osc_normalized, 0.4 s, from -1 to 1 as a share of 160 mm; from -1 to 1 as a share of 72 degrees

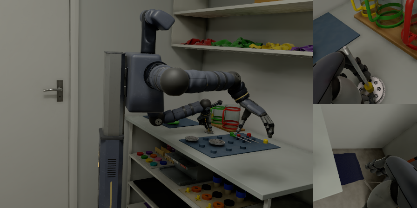R 399 -440 241, 0 0 -100, 87 -50 0, 96, tips 15 -12 123, 21 106 124, 4 106 125, -13 107 122, -28 104 102. L 561 387 31, 35 0 -94, 0 -100 0, 30, tips 14 -24 124, 23 -70 125, 6 -69 125, -10 -40 66, -21 -39 60. Base. Camera -263 -1557 565, 23 96 -19, 97 -22 5

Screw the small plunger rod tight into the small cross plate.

[0.000, 0.000, 0.000, 0.000, 0.000, 0.000, -1.00, 0.000, 0.000, 0.000, 0.000, 0.000, 0.000, 0.000, 0.000, 0.000, 0.000, 0.000, 0.000, 0.000, 0.000, 0.000, 0.000, 0.000, 0.000, 0.000, 0.000, 0.000, 0.71, 0.005, -0.069, 0.000, 0.000, 0.069, 0.000, 0.000, 0.069, 0.000, 0.000, 0.000, 0.000, 0.000, 0.000, 0.000, 0.000, 0.000, 0.000]
